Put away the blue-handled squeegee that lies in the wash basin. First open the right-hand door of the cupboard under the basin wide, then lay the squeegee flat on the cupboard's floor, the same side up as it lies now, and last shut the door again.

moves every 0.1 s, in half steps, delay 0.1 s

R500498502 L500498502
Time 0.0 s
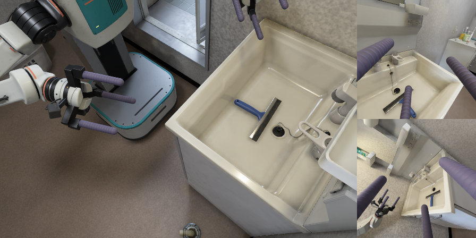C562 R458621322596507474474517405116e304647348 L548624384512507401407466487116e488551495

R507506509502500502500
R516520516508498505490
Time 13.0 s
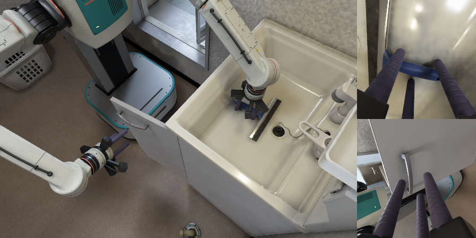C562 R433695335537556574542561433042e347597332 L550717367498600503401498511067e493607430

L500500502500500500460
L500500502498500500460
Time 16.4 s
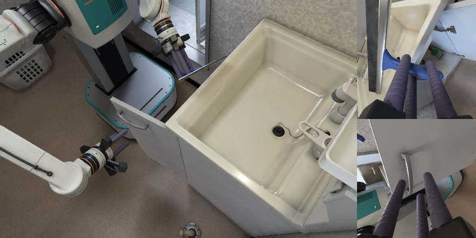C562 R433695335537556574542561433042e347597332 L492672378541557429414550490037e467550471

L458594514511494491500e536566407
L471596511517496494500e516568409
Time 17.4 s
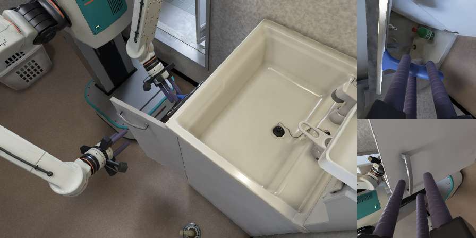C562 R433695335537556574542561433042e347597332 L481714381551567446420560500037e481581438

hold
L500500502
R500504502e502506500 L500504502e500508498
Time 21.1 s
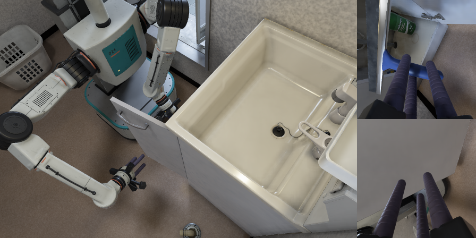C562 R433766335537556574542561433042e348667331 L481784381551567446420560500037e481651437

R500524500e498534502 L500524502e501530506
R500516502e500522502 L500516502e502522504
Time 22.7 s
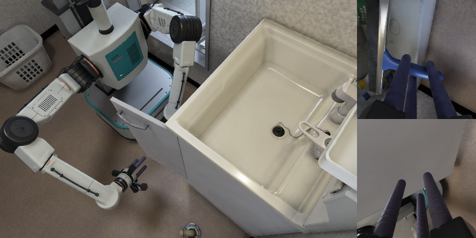C562 R433773335537556574542561433042e347674332 L499811373542588477418548532037e492670436

L530542481527506507500
L530540479525506509500
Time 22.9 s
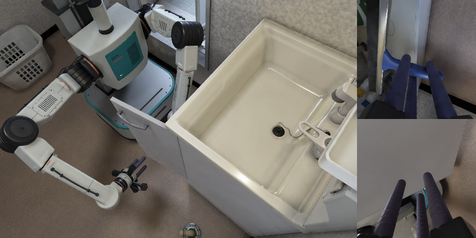C562 R433773335537556574542561433042e347674332 L502816370539591485418542539037e494676434

L530540479525506509500
L531540477523508510500
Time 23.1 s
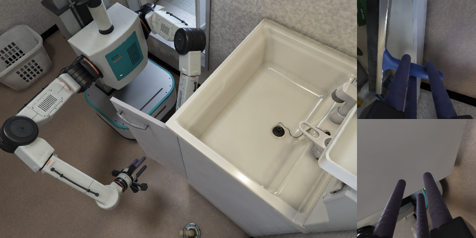C562 R433773335537556574542561433042e347674332 L506821368536593494417535544037e496683433

L531540473521510514500
L533540471519510514500
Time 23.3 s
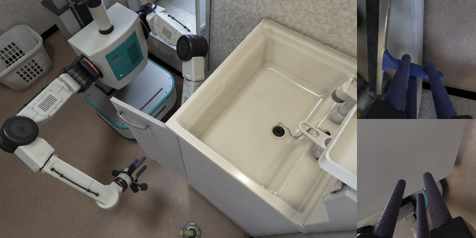C562 R433773335537556574542561433042e347674332 L510827364530595503417524551037e499696431

L531538471512510515500
L527536471506512517500
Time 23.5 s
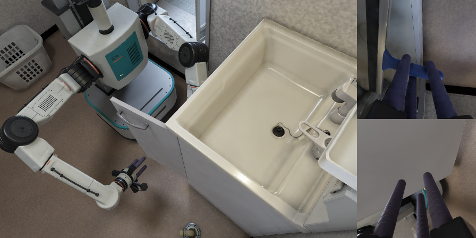C562 R433773335537556574542561433042e347674332 L513830362525596508418517554037e499701431

L529532471502512516500
L527532471500512518500
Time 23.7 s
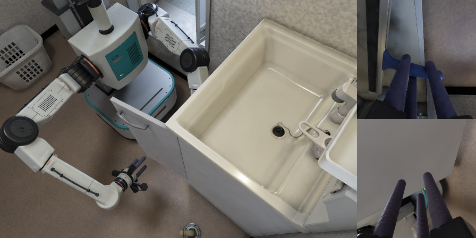C562 R433773335537556574542561433042e347674332 L516834359519598509419510558037e500709431

L527534469494514519500
L527534469490516519500
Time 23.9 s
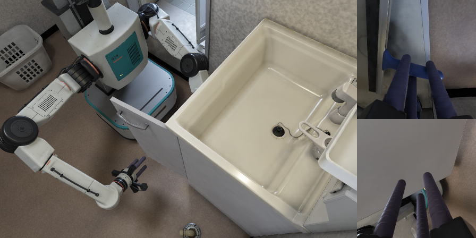C562 R433773335537556574542561433042e347674332 L519838355512599509421504561037e500718431

L523530474488514517500
L516528482489512513500
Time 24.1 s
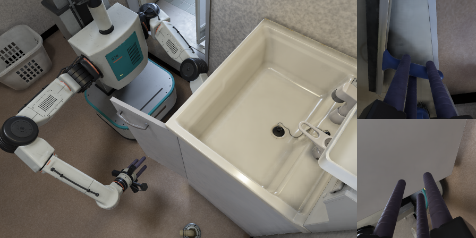C562 R433773335537556574542561433042e347674332 L522842352504600505425500566037e499727431

L509522489491508505500
L503516494
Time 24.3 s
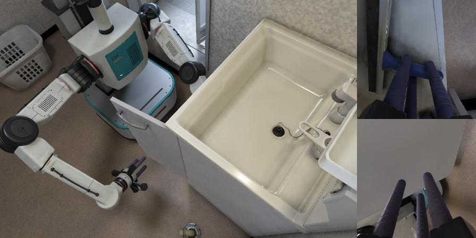C562 R433773335537556574542561433042e347674332 L524846350500600501427499569037e497734432

L500508498
hold
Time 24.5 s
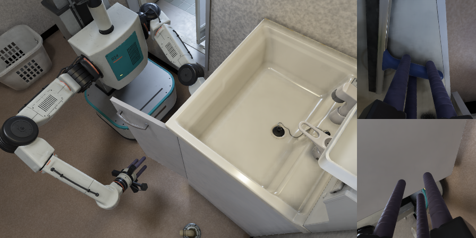C562 R433773335537556574542561433042e347674332 L524847349501600500428501569037e495737432

hold
hold
L500500504502500500521
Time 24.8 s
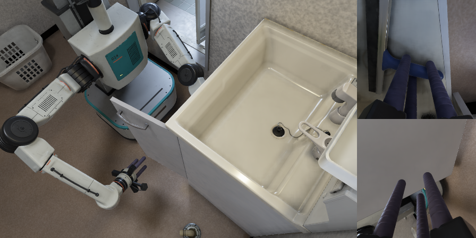C562 R433773335537556574542561433042e347674332 L524847349501600499428501569037e495737432

hold
L497500506
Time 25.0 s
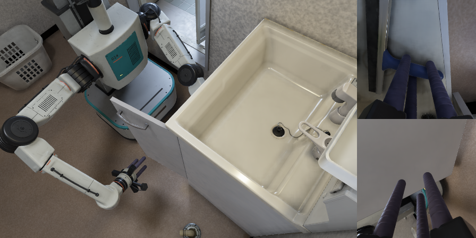C562 R433773335537556574542561433042e347674332 L524847349501600500428501569037e494738431

hold
hold
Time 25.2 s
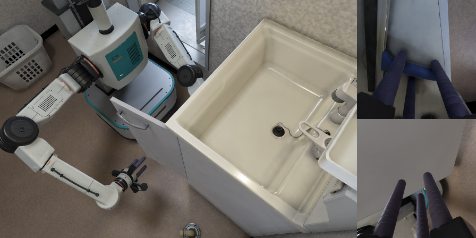C562 R433773335537556574542561433042e347674332 L524848349501600500428500569058e493738431

hold
L496490502
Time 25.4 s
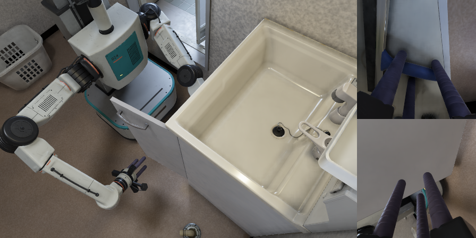C562 R433773335537556574542561433042e347674332 L524847349501600500428500569058e493738431

L494474501
L481464506502502498500
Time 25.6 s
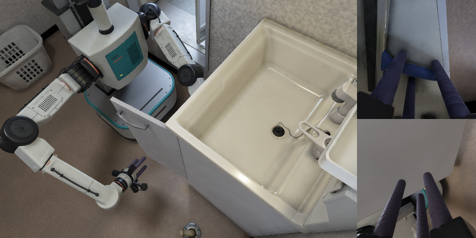C562 R433773335537556574542561433042e347674332 L523846349501600500428500569058e494737431

L460460514509504495500
L448468531515508492500
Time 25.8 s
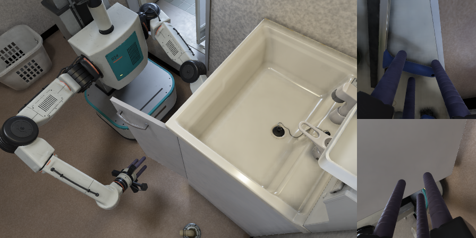C562 R433773335537556574542561433042e347674332 L521842350502600502429500570058e498732432

L456478554517510488500e505438490
L463486568519510488500e501442492
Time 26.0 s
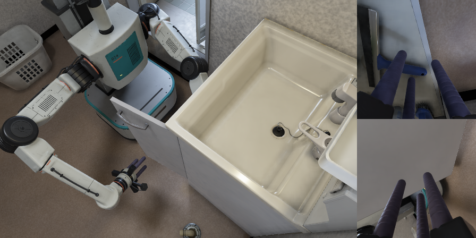C562 R433773335537556574542561433042e347674332 L515839354506600508431499573058e499724431

L472486575517510488500
L479486580514512485500
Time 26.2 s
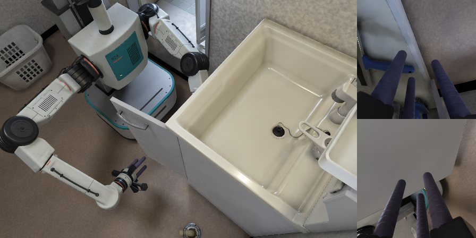C562 R433773335537556574542561433042e347675332 L511838362512598514434497575058e500717431

L487486583512512485500
L493484586509512487500
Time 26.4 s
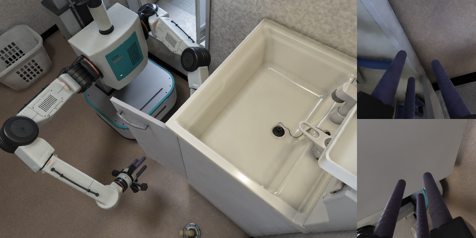C562 R433773335537556574542561433042e347675332 L509837371518597518438498578058e501709431

L497482584505512486503
L501482585500512484500
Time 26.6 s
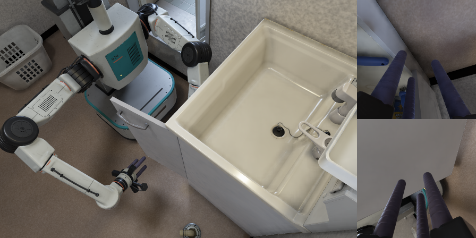C562 R433773335537556574542561433042e347675332 L509835380524595519441499581058e502702433

L505482585496512483500e493434509
L511480584492510483523
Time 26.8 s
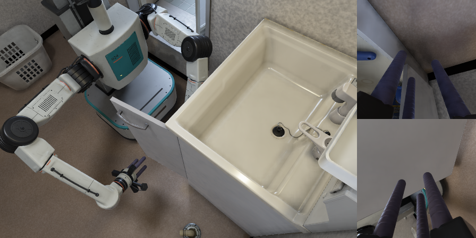C562 R433773335537556574542561433042e347675332 L509833392533593515446505584061e502691435

L517478582488510483500
L522478581486510482530
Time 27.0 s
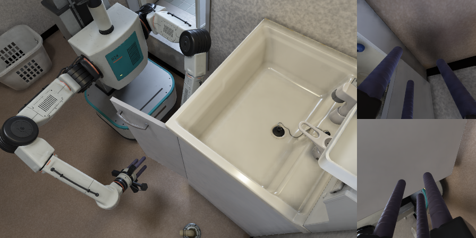C562 R433773335537556574542561433042e347675332 L511831399538592511449511585081e501687435

L524478575484508482500
L527478565484506482500
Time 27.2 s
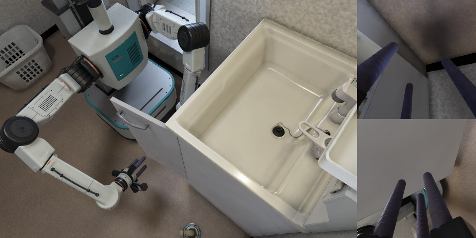C562 R433773335537556574542561433042e347675332 L513829408544590504454519587108e500681436

L530480559484506484508e492478503
L534480558484504484500e488484499
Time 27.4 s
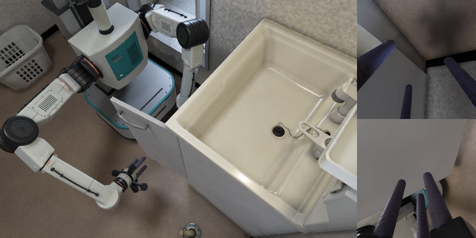C562 R433773335537556574542561433042e347675332 L516827415550587497457527586113e499677437

L538478556482504484500e500492504
L533480546483504486500e515500512
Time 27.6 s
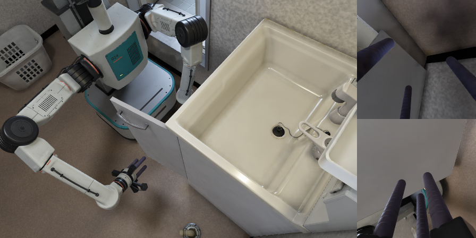C562 R433773335537556574542561433042e347674332 L520824421555583491461535585115e498675438

L527484533487502489500
L518492520493502493500
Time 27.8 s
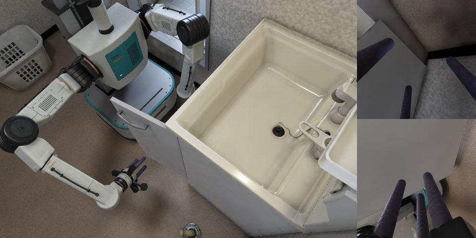C562 R433772335537556574542561433042e347674332 L524822426558580485463542583115e499674439

hold
L500498502
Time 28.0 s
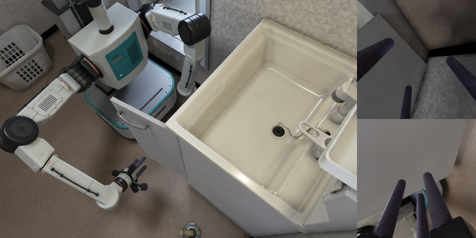C562 R433773335537556574542561433042e347674332 L525822427560578483465545582115e501675440

hold
hold
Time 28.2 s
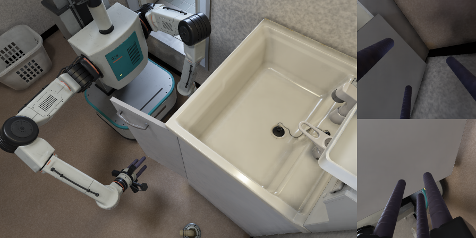C562 R433773335537556574542561433042e347674332 L525822427560578483465545582115e501675440

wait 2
L502500500
hold
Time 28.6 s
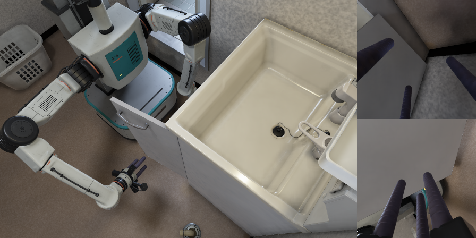C562 R433773335537556574542561433042e347674332 L525822427560578483465545582115e501675440

hold
R502498504498502500500
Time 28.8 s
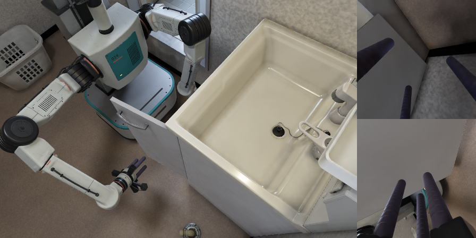C562 R433773335537556574542561433042e347674332 L526822427560578483465545582115e501675440

R502498516498506500500
R505496529498508500500
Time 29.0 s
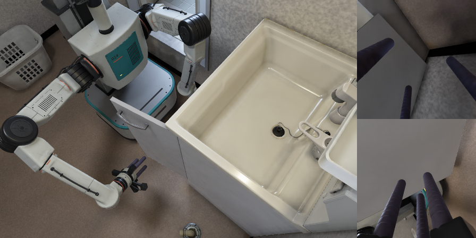C562 R434773336538556573541561432042e347674332 L526822427560578483465545582115e501675440

R512496537498510500500 L500498500
R518496542498512498500
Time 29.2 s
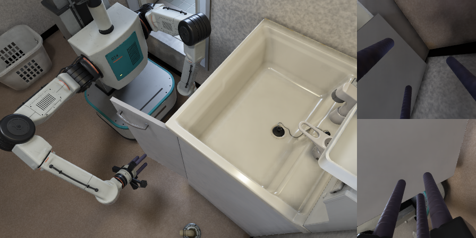C562 R434772340541557572539560430042e345673333 L525822427560578483465545582115e501675440

R522496541496514498500
R526494541496514500500
